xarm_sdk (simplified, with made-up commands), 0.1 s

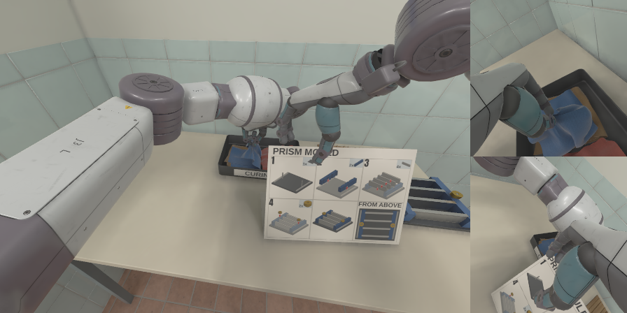R 554 -106 342, -1 0 -100, 78 63 -1, 70, tips 21 13 153, 30 103 154, 6 103 154. L 871 -2 113, 12 5 -99, -3 -100 -5, 0, tips 21 -49 152, 25 -69 154, 9 -56 78. Base. Head 6 40. Camera 211 8 588, 76 7 -64, 10 -100 0
right.set_servo_cartesian([554.3, -106.2, 341.9, -179.7, -0.3, 129.1])
right.set_gripper_position(499)
right.move_thumb(21.4, 13.0, 153.0)
right.move_index(29.5, 103.1, 154.2)
right.move_middle(5.7, 103.3, 154.1)
left.set_servo_cartesian([871.5, -2.2, 113.4, -177.0, -6.9, -2.3])
left.set_gripper_position(0)
left.move_thumb(21.1, -49.4, 151.9)
left.move_index(24.9, -68.6, 153.6)
left.move_middle(8.7, -56.0, 78.4)
base.move(0.0, 0.0, 0.0)
head.move(5.6, 40.1)

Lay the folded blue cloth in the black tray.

right.set_servo_cartesian([554.4, -106.2, 341.7, -179.7, -0.2, 129.1])
right.set_gripper_position(498)
right.move_thumb(21.5, 13.1, 153.0)
right.move_index(29.5, 103.3, 154.2)
right.move_middle(5.7, 103.4, 154.2)
left.set_servo_cartesian([870.2, 13.7, 105.5, -173.9, -7.4, -3.1])
left.move_thumb(24.7, -71.6, 142.3)
left.move_index(28.8, -47.2, 144.4)
left.move_middle(8.7, -56.0, 78.3)
base.move(0.1, 0.0, 0.0)
